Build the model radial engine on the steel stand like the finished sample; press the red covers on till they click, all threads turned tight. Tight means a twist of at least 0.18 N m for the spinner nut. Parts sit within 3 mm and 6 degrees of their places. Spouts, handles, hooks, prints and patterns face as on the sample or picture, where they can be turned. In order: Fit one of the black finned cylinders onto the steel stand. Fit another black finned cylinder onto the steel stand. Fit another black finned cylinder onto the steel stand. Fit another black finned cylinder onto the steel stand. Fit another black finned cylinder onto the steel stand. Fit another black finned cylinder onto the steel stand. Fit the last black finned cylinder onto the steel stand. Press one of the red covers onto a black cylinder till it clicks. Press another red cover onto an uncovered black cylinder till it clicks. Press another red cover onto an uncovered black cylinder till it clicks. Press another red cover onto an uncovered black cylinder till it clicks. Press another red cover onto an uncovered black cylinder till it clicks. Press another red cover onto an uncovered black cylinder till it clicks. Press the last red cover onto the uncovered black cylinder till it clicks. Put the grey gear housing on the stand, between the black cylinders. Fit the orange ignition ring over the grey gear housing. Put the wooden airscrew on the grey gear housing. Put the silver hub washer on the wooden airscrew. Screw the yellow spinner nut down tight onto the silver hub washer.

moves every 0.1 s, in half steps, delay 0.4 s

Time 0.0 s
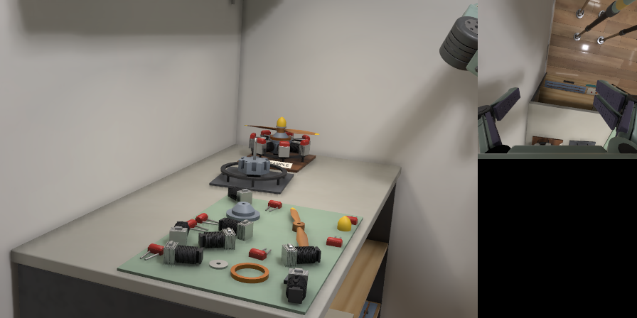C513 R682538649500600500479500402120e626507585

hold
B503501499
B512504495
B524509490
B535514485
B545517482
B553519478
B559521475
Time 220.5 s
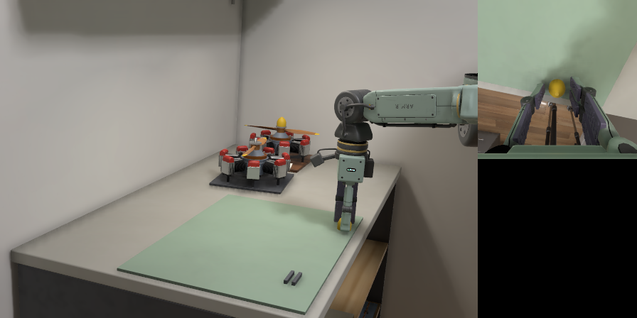C513 R560602547500600500515500599045e625528486

hold
hold
hold
hold
hold
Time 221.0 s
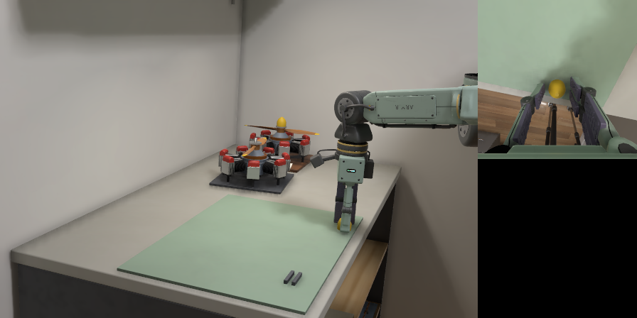C513 R560603547500600500515500599044e625529486

hold
hold
hold
hold
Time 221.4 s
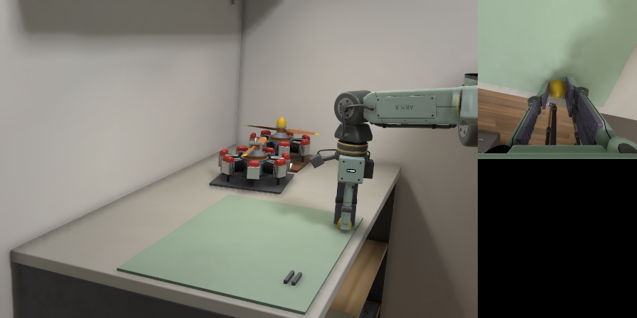C513 R560603547500600500515500599028e625529486

R500494500
R499484502
R494474512500494500500
R483470532500482500500
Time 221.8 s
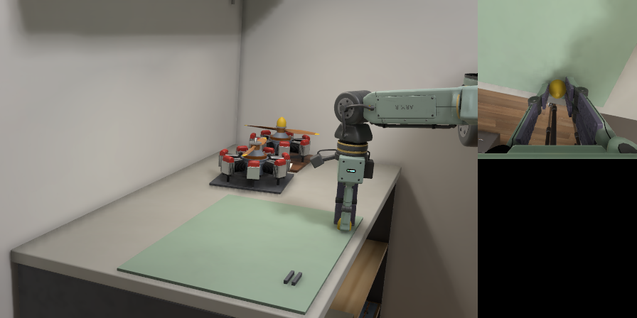C513 R560603547500600500515500599028e625529486

R470466557500470500500
R459464578500460500500
R451462594500452500500e394486544
R448462599500446500500e391498549
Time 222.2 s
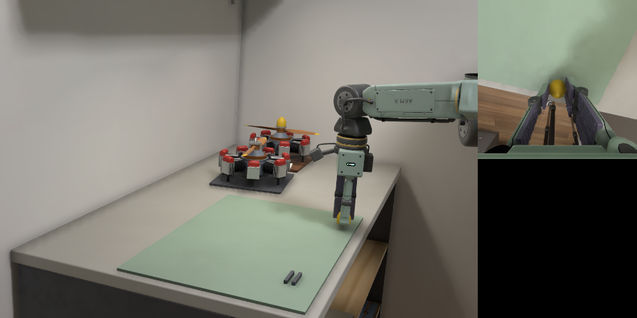C513 R559599549500600500511500599028e625527487

R446462603502444501500e395494558
R446462603502444501500e398500566
R446462605500444500500e403498574
R446464603500444500500e408504581
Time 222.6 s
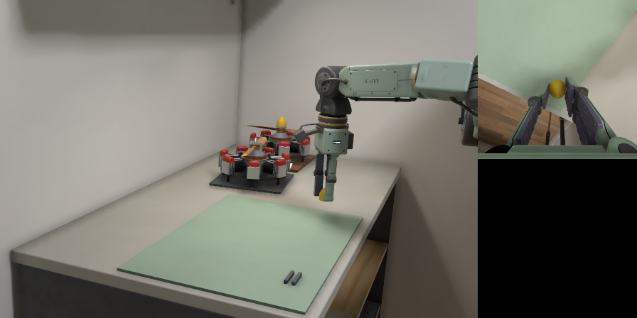C513 R550591567500600499480501598028e607521494

R446464603501444503500e421494587
R447464606501442503500e427494593
R446462605502442501500e431500597
R446464605502444501500e443492601
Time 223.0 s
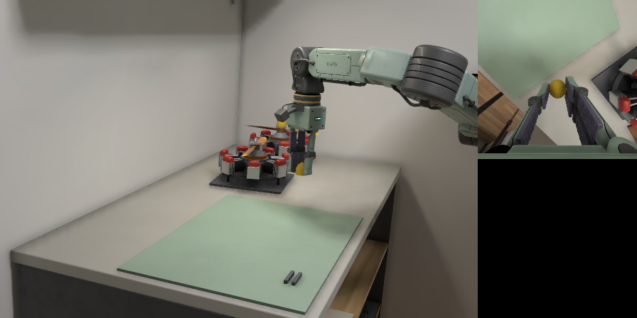C513 R538582589501600499442501581028e585521508

R447466601499446502500e456482606
R451468594499448502500
R457474583501454503500
R461482570501460503500
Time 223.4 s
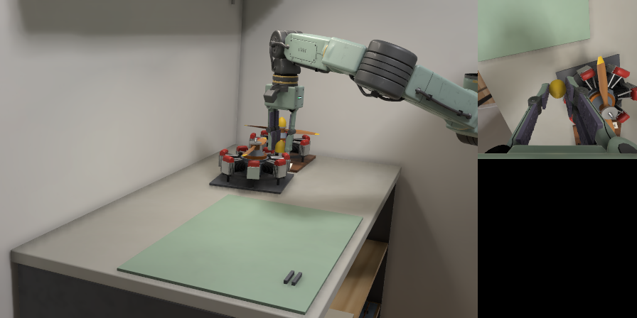C513 R527574611501600500413501550028e568520528

R471492552501470503500
R480500535501480503500
R486510518502488501500
R495516506
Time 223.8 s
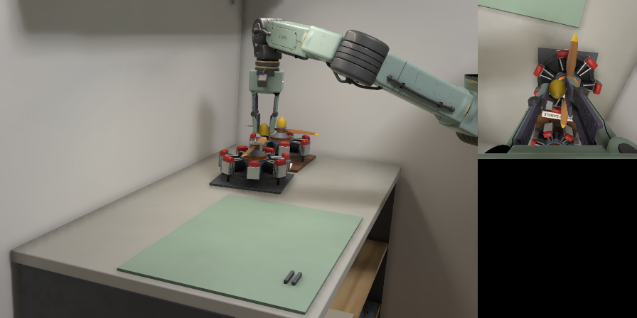C513 R517568631501600500401501516028e560517551

R497516501
R498512499
R501508498
R501504498
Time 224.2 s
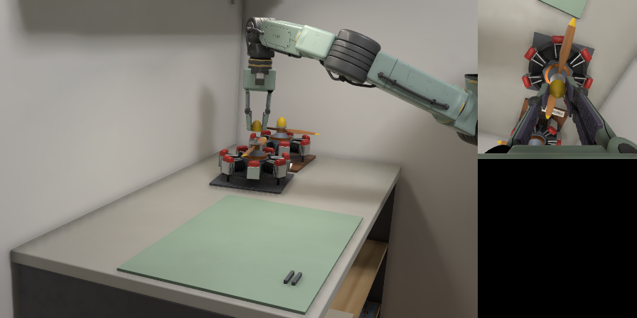C513 R513569638500600500400500502028e558517560

hold
hold
hold
hold
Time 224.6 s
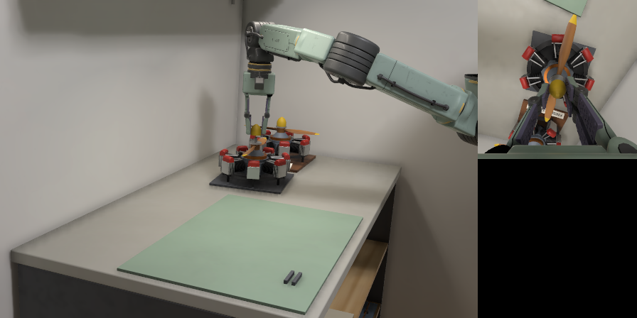C513 R513571638500600500400500503028e557518560

R500504500
R501508498497500501500
R501510498
R500508500500500500500
R500508500
R500510500
R500510500
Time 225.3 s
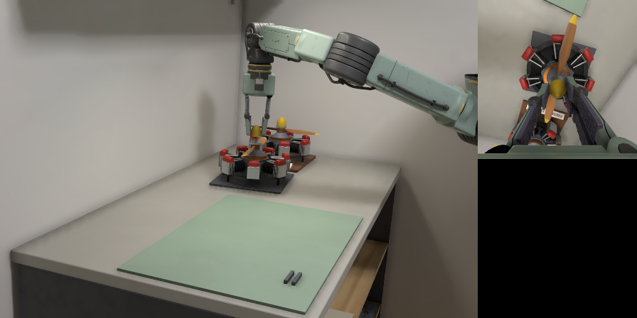C513 R513572638500600500400500503028e557518560

R500510500500504500500
R500506500500532500500
R500504500500564500500
R500504500500590500500
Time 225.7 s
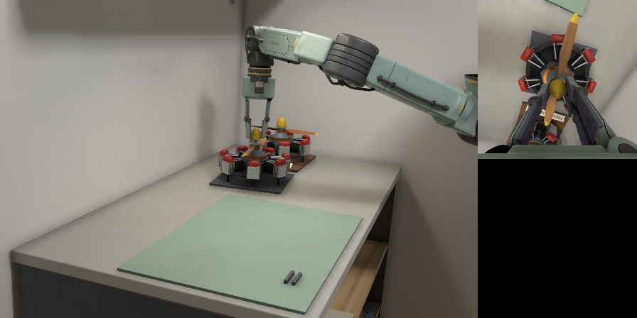C513 R513574638500600500400500503028e557519559

R500504500500604500500
R500504500500610500500
R500504500500612500500
R500504500500614500500
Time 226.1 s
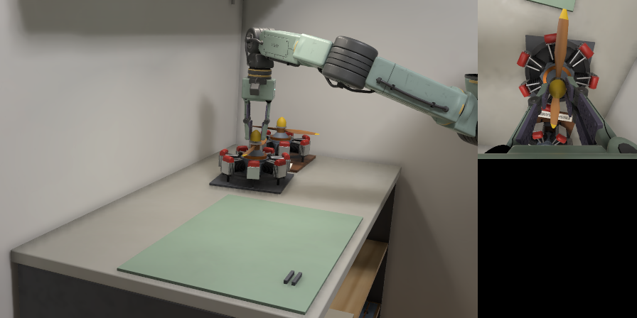C513 R513575638500600500403500526028e557520559

R500504500500610500500
R500504500500614500500
R500504500500612500500
R500504500500610500500
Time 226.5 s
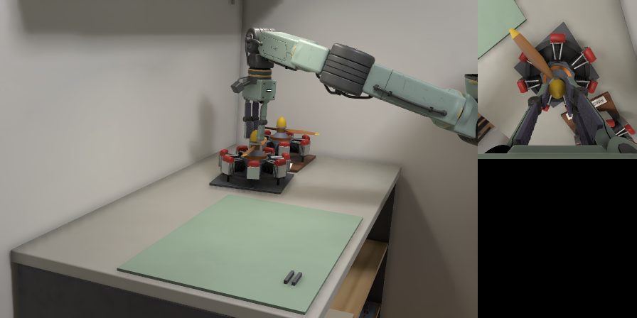C513 R513575638500600500451500587028e555524559

R500504500501612498500
R500504500501612498500
R500504500500612500500
R501504498500614500500
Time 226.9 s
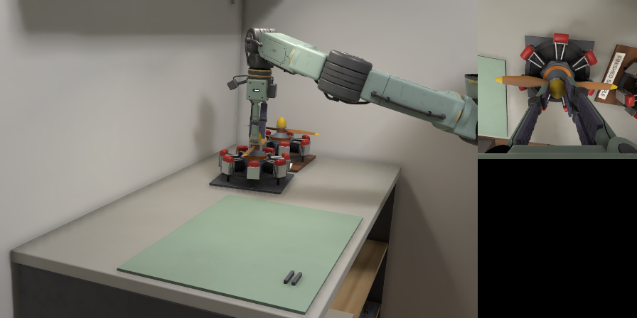C513 R513575638500600500530500595028e554527559

R501504498501614498500
R501504498501614498500
R501504498500614500500e498504499
R501504498500612500500e500494500
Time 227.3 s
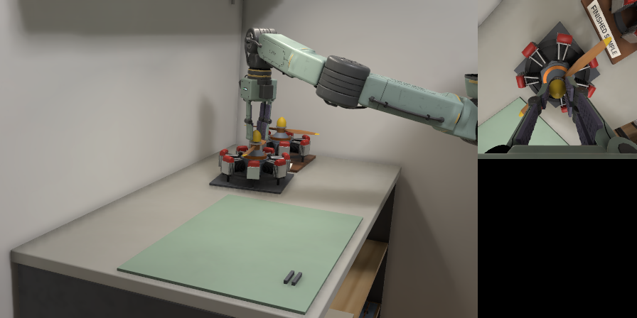C513 R513575638500600500590500543028e554530559

R501504498500612500500
R501504498500612500500
R501504498500614500500
R501504498500614500500
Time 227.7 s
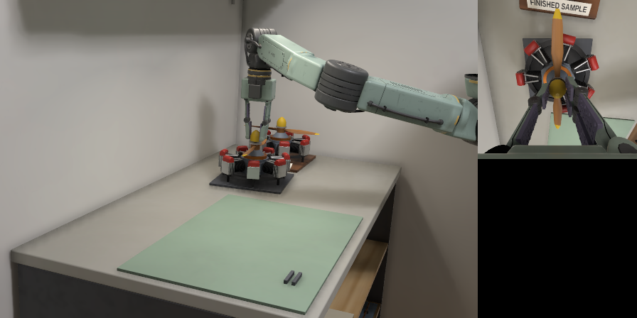C513 R513575638500600500593500463028e553532559

R501504498500614500500e502488501
R501504498500612500500
R501504498500608500500
R499504497500600500500
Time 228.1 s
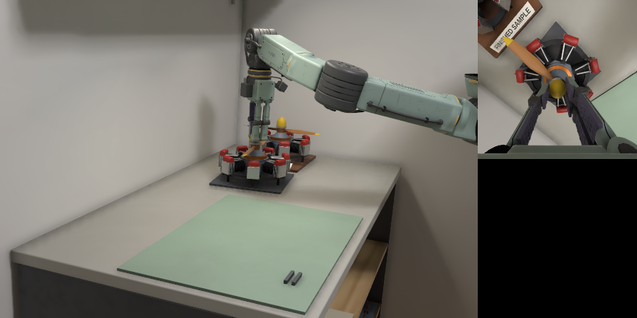C513 R513575638500600500536500407028e553532559

R499504497500582500500
R498504499500550500500
hold
R500504500500504500500
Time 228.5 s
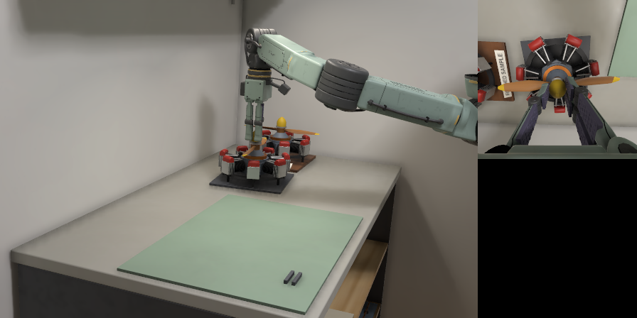C513 R513575638500600500457500410028e553532559

hold
R499504497500500500510
hold
hold
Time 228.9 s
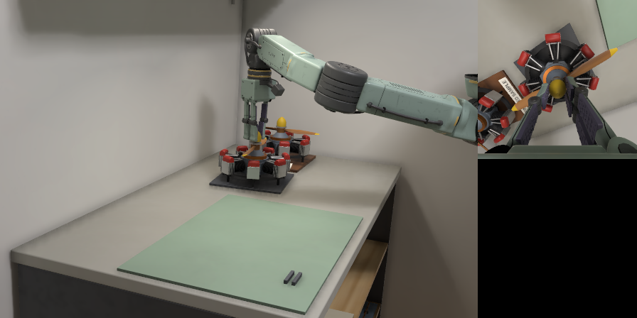C513 R513575638500600500426500433028e553533559

hold
R501500503500496500500
R501500503500468500500
R500500500500436500500
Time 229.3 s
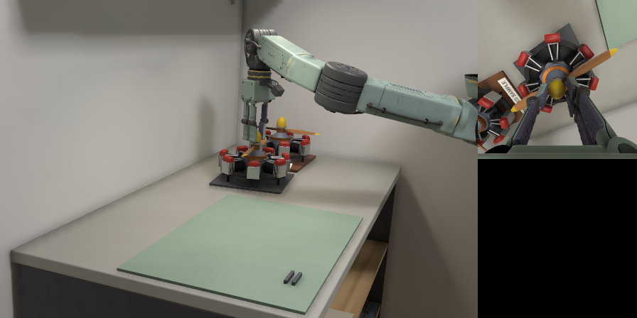C513 R513576638500600500426500433035e553533559

R500498500500410500500
R500500500500394500500
R500500500498388499500
R500500500500386500500
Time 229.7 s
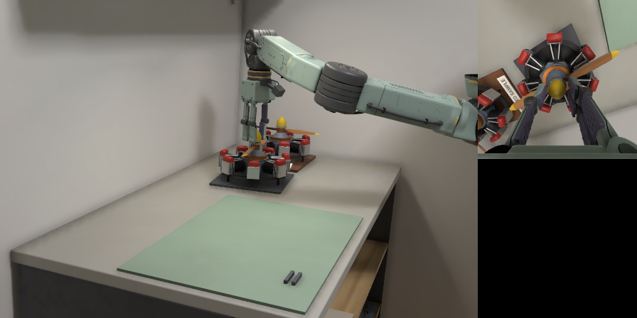C513 R513576638500600500433500426038e553533559

R500500500500388500500
R501500498500388500500
R498500499500386500500
R500500500500386500500
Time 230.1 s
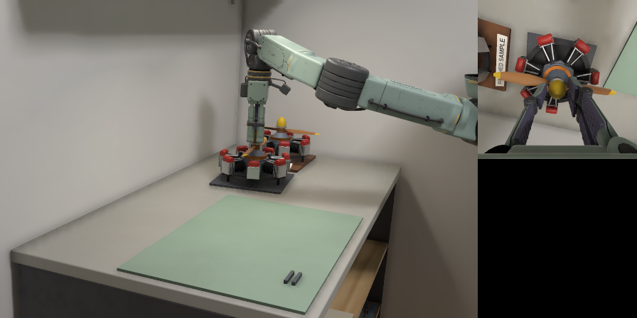C513 R513576638500600499500499400038e554530559

R500500500500388500500
R500498500500388500500
R500498500500388500500
R498500499500388500500
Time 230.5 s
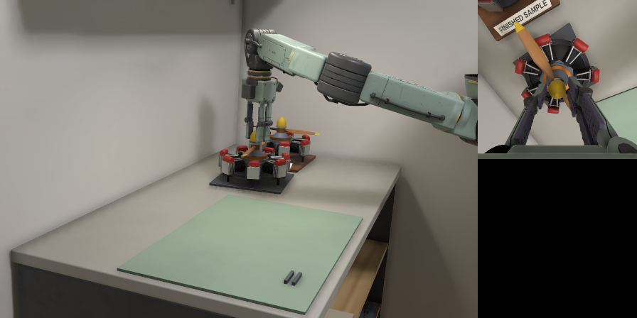C513 R513576638500600500575500433038e554527559

R500500500500388500500
R500500500500386500500e509472500
R500500500500388500500
R500500500500388500500e501498498
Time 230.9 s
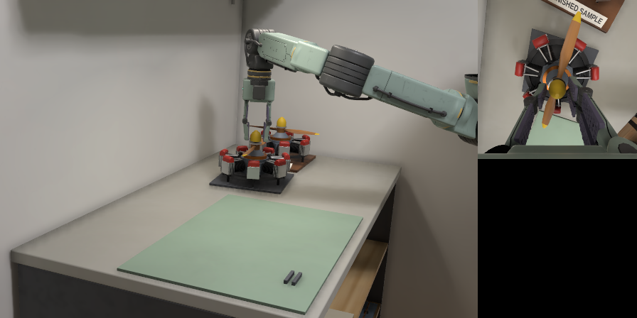C513 R513576638500600500599500511038e555524559

R500500500500386500500
R500500500500388500500
R500500500500386500500e498504499
R500500500500388500500
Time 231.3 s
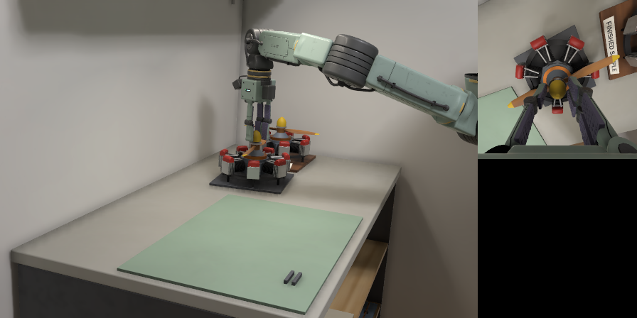C513 R513576638500600500559500581038e557518559

R498502499500386500500e500500500
R500498500500386500500e497506501
R502500501500388500500
R500502500500390500500
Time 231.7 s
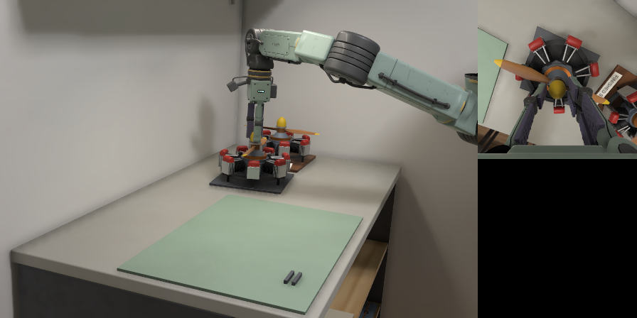C513 R513575638500600500479500598038e557518559

R500500500500402500500
R500498500500418500500
R500500500500454500500
R500500500
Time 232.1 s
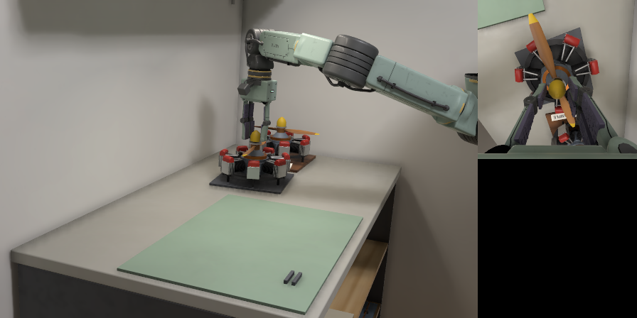C513 R513576638500600500413500549038e557519559

R500500500501498498500
hold
hold
R500500500500500500479
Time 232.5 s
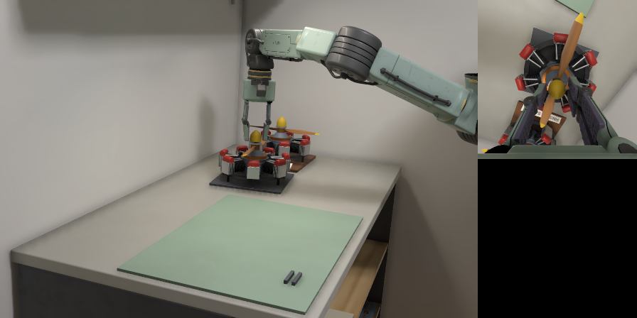C513 R513576638499600500400499493038e558515560

hold
hold
hold
hold
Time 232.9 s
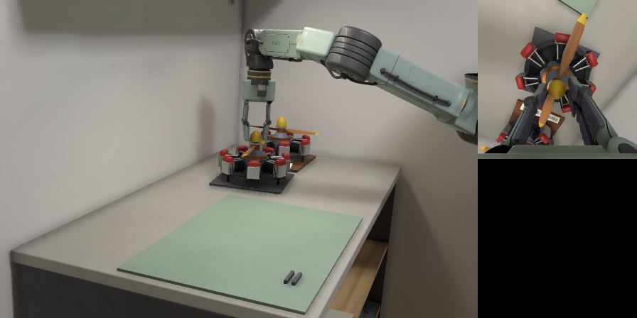C513 R513576638500600500400500492038e558515560

hold
hold
hold
R498500499499506502500
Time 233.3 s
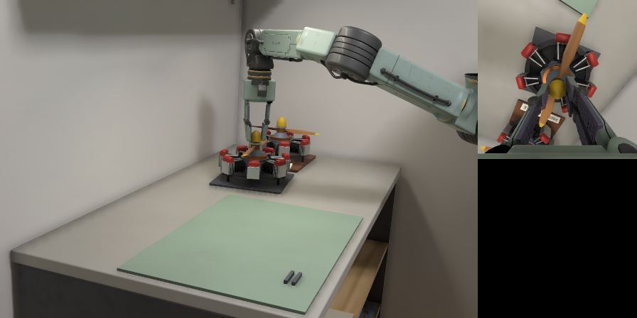C513 R513576638500600500400500492028e558515560

R498500499499532502500e495514497
R498500499500564500500
R498500499500590500500
R498500499500604500500
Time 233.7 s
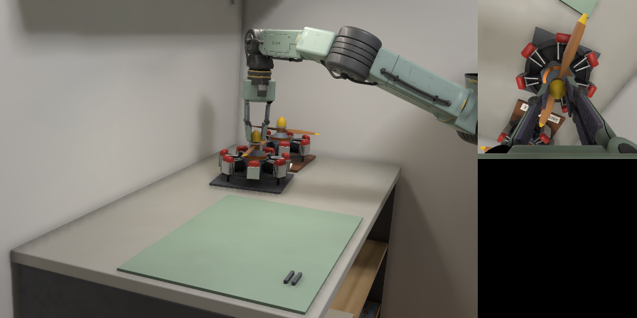C513 R513576638500600500400500493028e558515560

R498500499500610500500
R500500500502612501500
R500502500502612501500
R500502500500614500500
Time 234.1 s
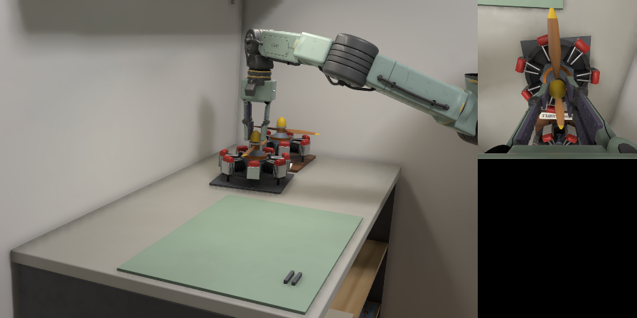C513 R513576638500600500410500543028e557519559

R500502500500614500500
R500502500502610501500
R500502500502610501500
R500502500500610500500
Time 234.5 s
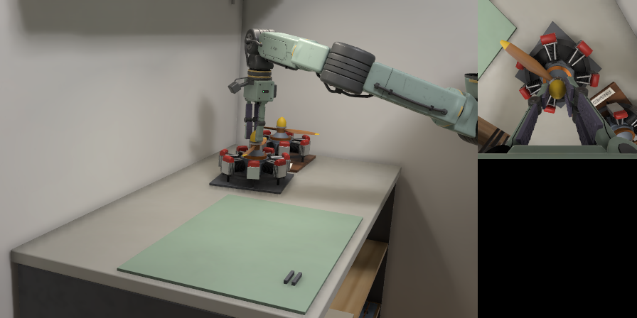C513 R513576638500600500471500596028e556523559

R500502500501614498500
R500502500501614498500
R500502500501612498500
R500502500501614498500
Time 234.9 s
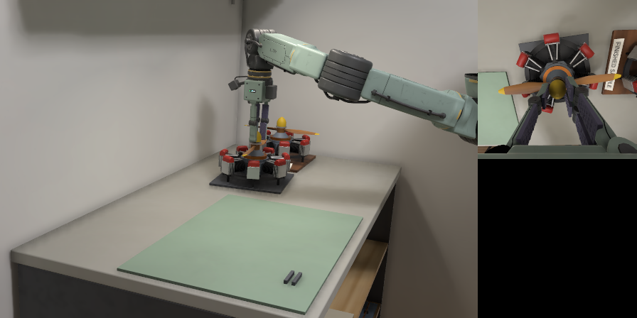C513 R513576638500600500549500587028e555526559

R500502500501612498500
R501502498501612498500
R501502498501612498500
R501502498501612498500
